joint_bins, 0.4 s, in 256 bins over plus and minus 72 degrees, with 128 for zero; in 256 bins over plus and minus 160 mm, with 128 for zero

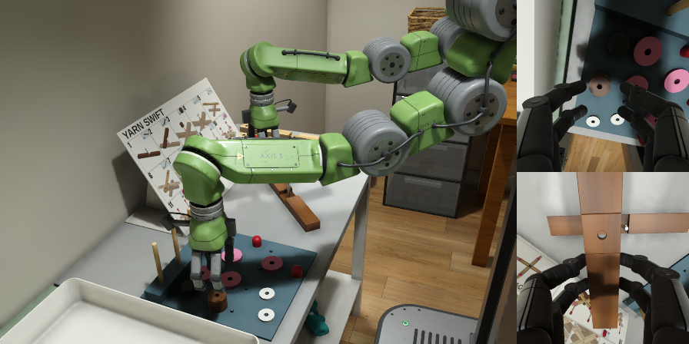R joints -27 17 50 34 44 -125 -61, 551 45 135, 0 0 -100, -67 75 0, 33, tips 18 -24 146, 18 25 146, -18 25 146, -18 -24 146. L joints 31 7 49 41 41 -120 111, 502 452 84, 0 0 -100, 20 -98 0, 41, tips 18 29 147, 18 -29 146, -18 -29 146, -18 29 146. Torso joints 755. Base. Camera 143 1050 703, 34 -80 -49, -93 -36 -5

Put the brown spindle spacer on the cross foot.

123 127 129 126 128 128 134 37 128 128 128 128 128 128 128 128 128 128 128 128 128 128 128 128 128 128 128 84 128 128 128 128 128 128 128 128 128 128 128 128 128 128 128 128
